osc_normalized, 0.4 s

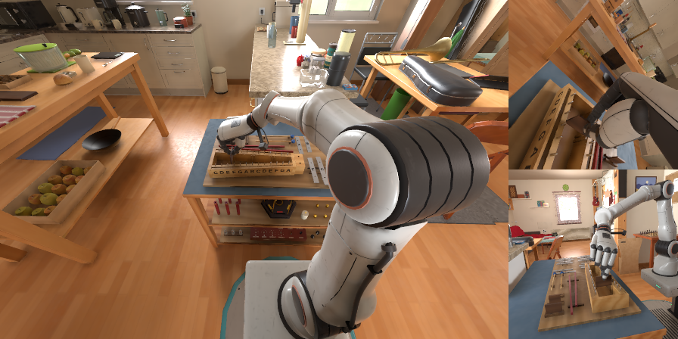R 578 257 848, 26 11 -96, 9 99 14, 0, tips 22 57 176, 24 77 178, 9 64 89, -15 61 79, -31 59 72. Base. Head 0 48. Camera 20 157 1349, 67 0 -74, 0 -100 0

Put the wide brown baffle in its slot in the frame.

[-0.004, 0.000, -0.051, -0.001, -0.015, 0.000, 1.00, 0.000, 0.000, 0.000, 0.000, 0.000, 0.000, 0.000, 0.000, 0.000, 0.000, 0.000, 0.000, 0.000, 0.000, 0.000, 0.000, 0.000, 0.000, 0.000, 0.000]
